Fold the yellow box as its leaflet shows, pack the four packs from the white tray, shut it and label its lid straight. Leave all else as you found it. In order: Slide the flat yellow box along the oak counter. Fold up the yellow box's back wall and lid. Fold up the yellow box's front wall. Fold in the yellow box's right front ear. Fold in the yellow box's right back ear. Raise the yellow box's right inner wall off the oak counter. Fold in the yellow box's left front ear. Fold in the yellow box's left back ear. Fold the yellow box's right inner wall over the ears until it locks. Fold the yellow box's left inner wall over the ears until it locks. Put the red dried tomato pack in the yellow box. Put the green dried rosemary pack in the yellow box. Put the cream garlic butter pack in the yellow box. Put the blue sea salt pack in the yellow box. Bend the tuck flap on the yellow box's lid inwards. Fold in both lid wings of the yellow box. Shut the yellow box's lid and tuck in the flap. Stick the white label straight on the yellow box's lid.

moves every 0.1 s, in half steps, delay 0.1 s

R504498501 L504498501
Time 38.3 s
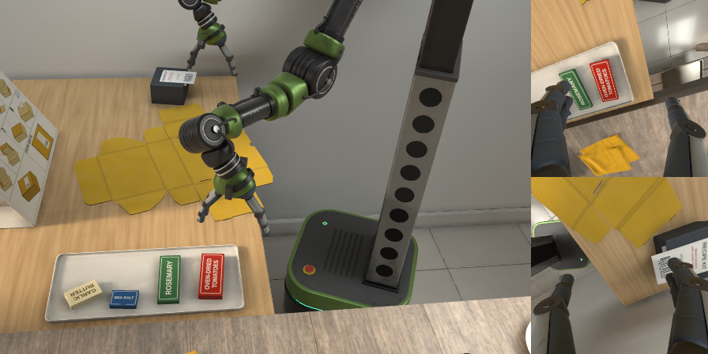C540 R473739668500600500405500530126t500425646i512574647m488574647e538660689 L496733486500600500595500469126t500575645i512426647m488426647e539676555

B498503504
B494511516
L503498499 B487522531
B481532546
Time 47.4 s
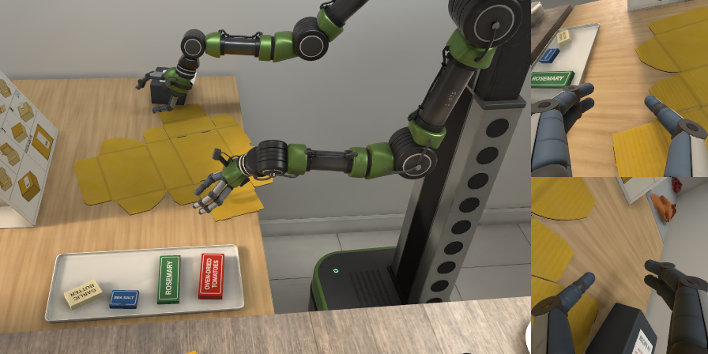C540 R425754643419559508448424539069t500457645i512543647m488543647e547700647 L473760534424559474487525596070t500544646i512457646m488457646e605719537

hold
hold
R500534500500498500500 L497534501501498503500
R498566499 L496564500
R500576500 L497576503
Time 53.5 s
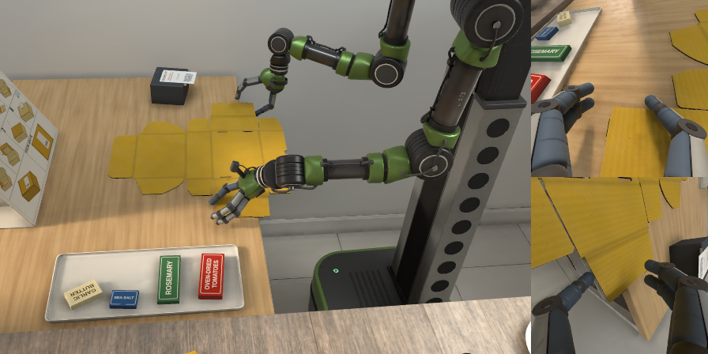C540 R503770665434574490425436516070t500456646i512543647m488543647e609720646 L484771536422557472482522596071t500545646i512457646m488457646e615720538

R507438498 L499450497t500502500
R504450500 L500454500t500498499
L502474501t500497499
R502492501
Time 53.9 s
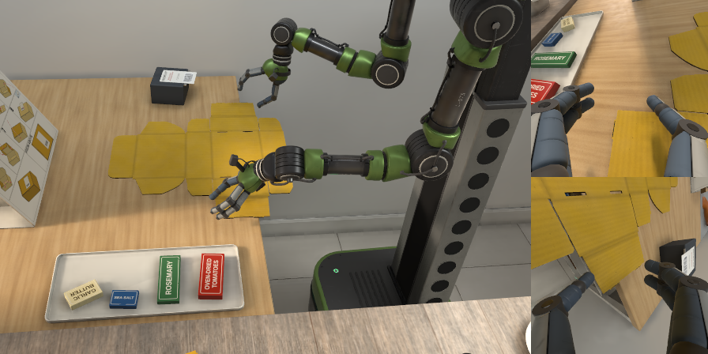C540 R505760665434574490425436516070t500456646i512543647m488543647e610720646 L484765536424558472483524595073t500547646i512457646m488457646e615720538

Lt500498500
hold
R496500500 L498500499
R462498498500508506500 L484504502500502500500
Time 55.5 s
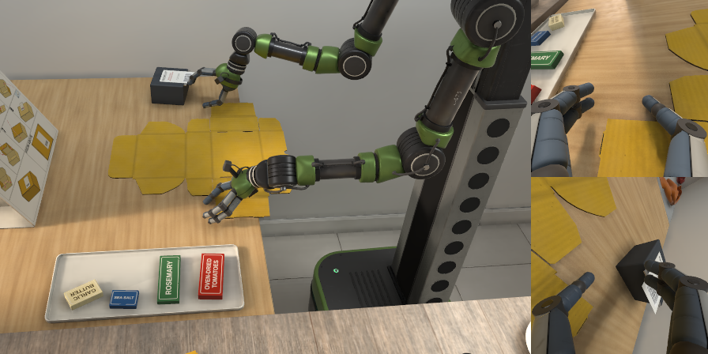C540 R462761663420559507448424539070t500456646i512543647m488543647e583717651 L479771537422557475485522596067t500541645i512457646m488457646e610719537

R511538500 L516524498t500506501
R517526496500498500500 L527524498t500507501
R521520495500496500500t500495500 L539524498494498493500
R517514496t500491500 L544524498495496491500
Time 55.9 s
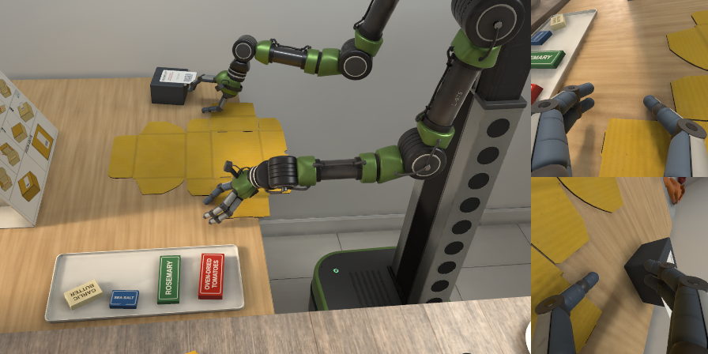C540 R463767662419558506448424539062t500464645i512543647m488543647e584717651 L480771537422557474484522596069t500543646i512457646m488457646e610719537

R508506497501496498500t500486501 L539522498
R497492497t500483501 L523510496t500505500
R491478496t500481501 L508494497
R491458494t500481500 L500472496494502493500
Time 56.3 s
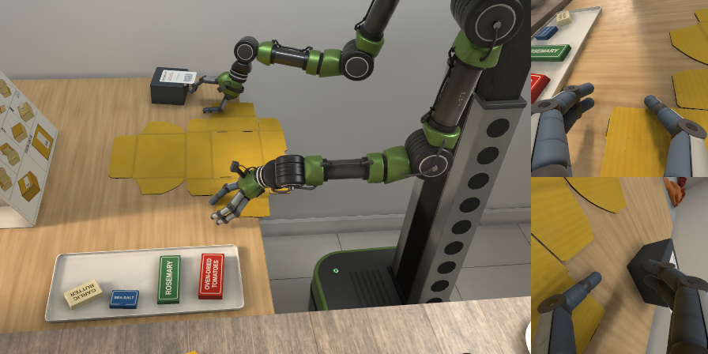C540 R464767662419558505447424538061t500465645i512543647m488543647e585718651 L484771536423557473482522596070t500544646i512457646m488457646e615720538

R495444496t500485499 L499450497
R501452498t500493499 L500452500t500499500
Rt500505500 L504472501t500497500
Rt500509501 Lt500496500
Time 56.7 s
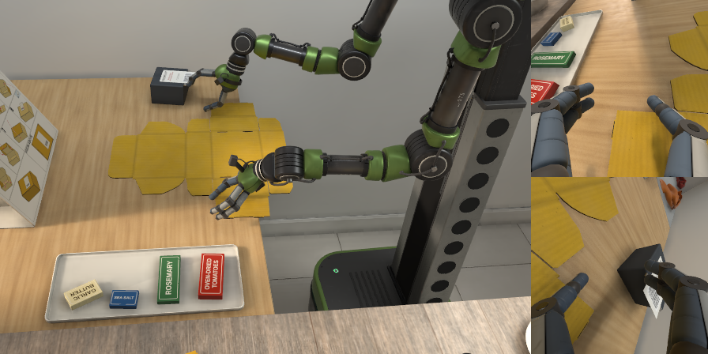C540 R462759661419559504447424537079t500446645i512543647m488543647e583717651 L484765536424559472483524596074t500548646i512457646m488457646e615720538

hold
hold
R501498498t500502500 L501500498
R500498494 L504500495500498500500 B500500498
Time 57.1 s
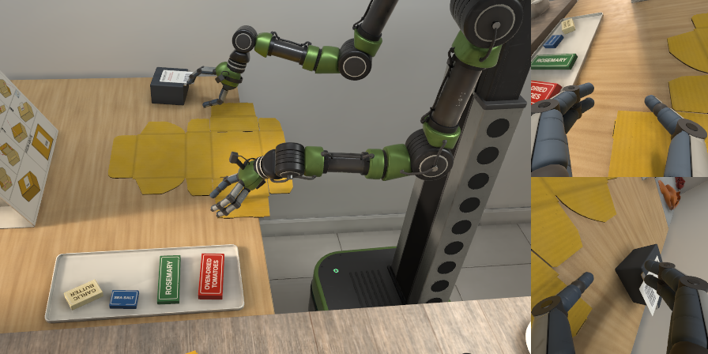C540 R463758661419559504447424537071t500454646i512543647m488543647e583717651 L484764536424559472483525595071t500545646i512457646m488457646e615720538

R498498488502498501500 L507498488 B500501495
R495498481502496501500 L511498483500496500500 B500502491
R490498472500494500500 L514498475500494500500 B501502488
R487498463500492500500 L518500471500492500500 B501502485
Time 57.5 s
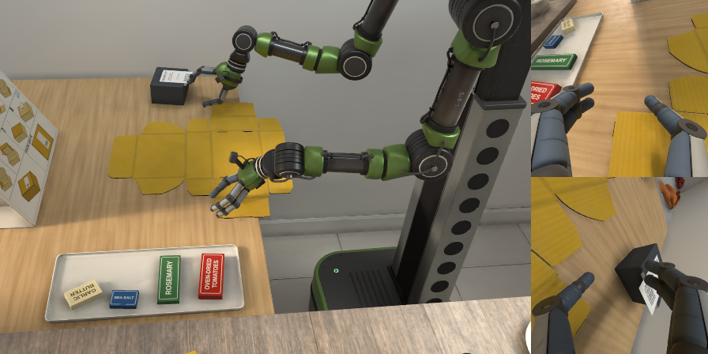C540 R463758662419559505447424537070t500456646i512543647m488543647e584717651 L484764536424559472484525596070t500544646i512457646m488457646e615720537

R485500457500492500500 L519500462500492500500 B501503483
R482500452500490500500 L523500459500490500500 B501503481
R481498450500490500500 L524498456499490502500 B501503479
R481498445500490500500 L527500455500488500500 B501504478
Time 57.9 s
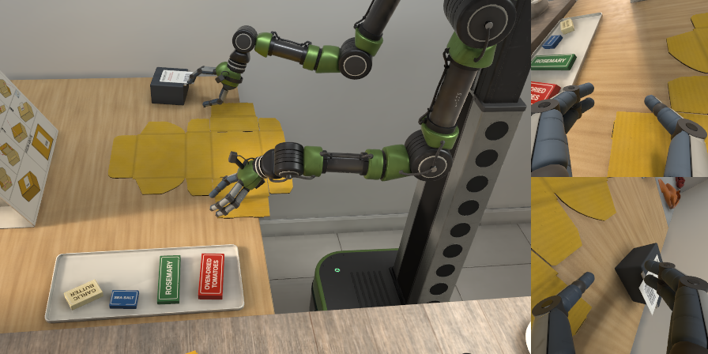C540 R463758662419559505447424537070t500456646i512543647m488543647e584717651 L483764536424559472484525596070t500544646i512457646m488457646e615720537

R481498445499490502500 L527500455500490500500 B501504477
R481498445499488502500 L525498452500490500500 B501504478
R480498447500488500500 L525500454500490500500 B501503479
R481498450500490500500 L523500458500490500500 B501503480
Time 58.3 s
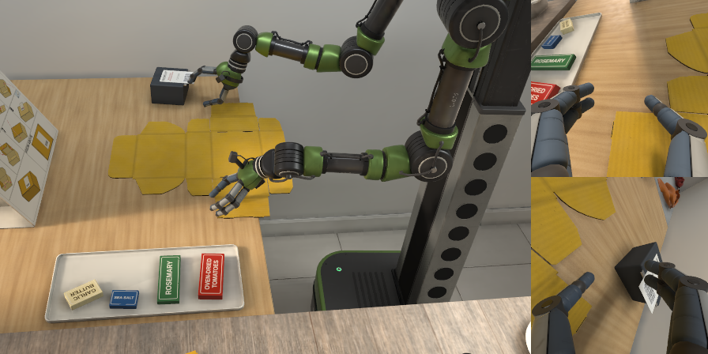C540 R463758662419559505447424537070t500456646i512543647m488543647e584716652 L483764537424559472484524596070t500544646i512457646m488457646e615720537

R484498455500492500500 L521500463500490500500 B501503482
R486500460500492500500 L520498467499492502500 B501503484
R489498468500494500500 L517498472499492502500 B501502487
R493498476500494500500 L513498479 B501501491
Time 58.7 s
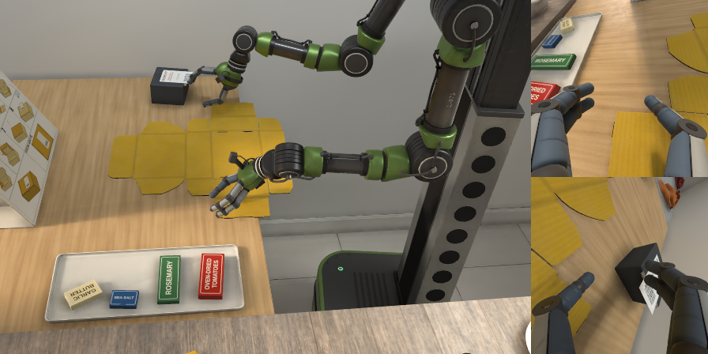C540 R463758662419559505447424537070t500456646i512543647m488543647e584715652 L484764536424559472484524596070t500544646i512457646m488457646e615720536

R495498485 L508498486500496500500 B500501494
hold
R501498496
hold
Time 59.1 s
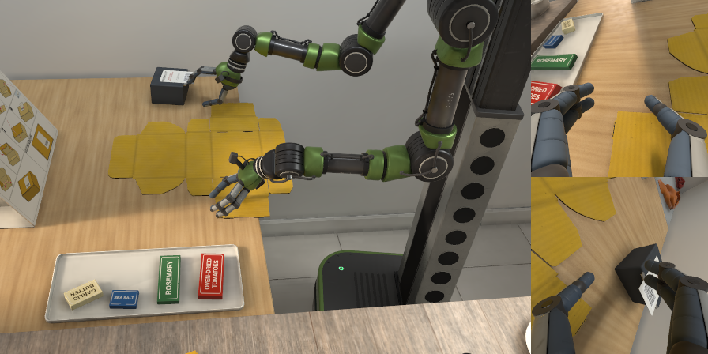C540 R463758662419559505447424537070t500456646i512543647m488543647e584714652 L484764536424559472483524595070t500544646i512457646m488457646e615720537

hold
hold
R519500473488498497500t500496500i500505500m500505500 L507480509477524515500
R536500448475496497500t500488500i500513500m500513500 L512460518454548529500
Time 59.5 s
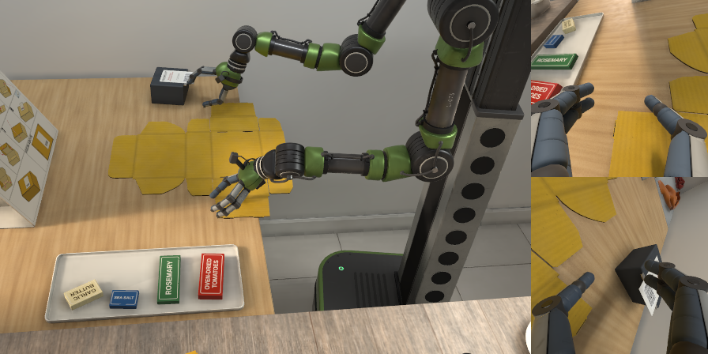C540 R463758661419559505447424537070t500456646i512543647m488543647e584714652 L484764536424559471483524595070t500544646i512457646m488457646e616720537

R550502427465494495500t500481500i500519500m500519500 L513450527437564540500
R553500422463494496500 L507452531434568543500
R553502422464494494500 L499462534432568542500
R550504423464494494500 L492470536431570544500
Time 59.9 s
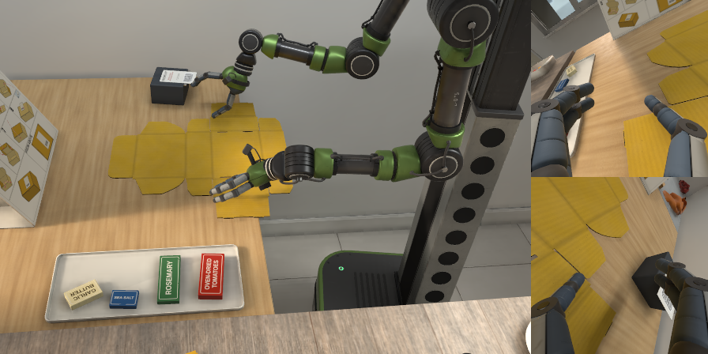C540 R470759650421561492444433548104t500439646i512560647m488560647e590716651 L485756540407534484505553585070t500544646i512457646m488457646e622720537

R550506423464494494500 L487478538431570544500
R552506424464494494500i500501500m500501500 L483482538432568546500
R552504424463494496500 L481488538432568546500
R552504424463494496500 L479492532433568549500
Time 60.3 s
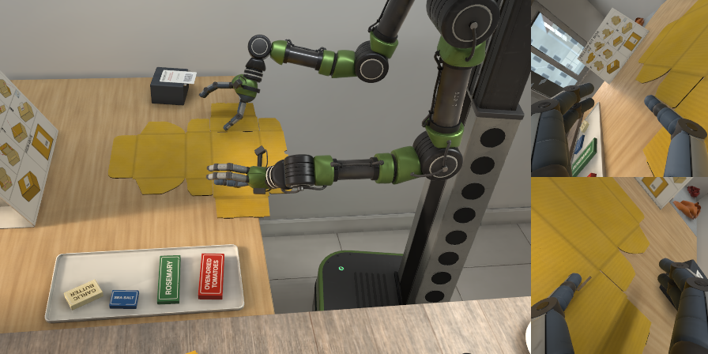C540 R479760636424560477440447559109t500436646i512562647m488562647e596718649 L483751547402509517516585550070t500544646i512457646m488457646e620720537

R552504424463494496500 L476500527433568549500
R552504424464494494500 L470504521433566549500
R552506424464494494500 L466510516433568549500
R552506424464494494500 L463514513435568550500
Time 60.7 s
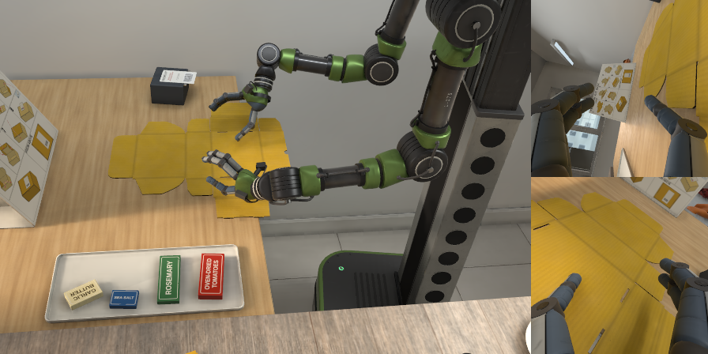C540 R488760622426556461436463568110t500436646i512563647m488563647e604719648 L478751553416496555500600508070t500544646i512457646m488457646e609720536

R552508424464494494500 L460520510437570550500
R551508426463494496500 L457524511440572549500
R545518434467494496500 L455530510440574547500
R537528446474496496500 L457534511444574544500
